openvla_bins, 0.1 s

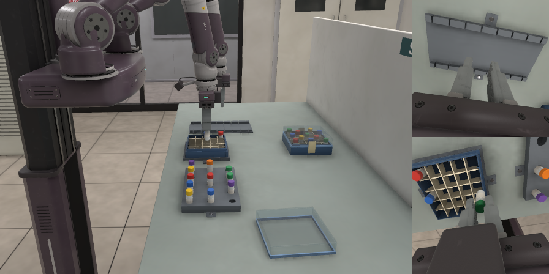R 3 -38 1197, 2 94 35, 1 35 -94, 16. L 49 -138 1502, 1 94 35, 100 -1 0, 26. Base. Camera 510, -1 -93 -35

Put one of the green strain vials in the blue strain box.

118 122 147 128 128 128 1 128 128 128 128 128 128 71 128 128 128
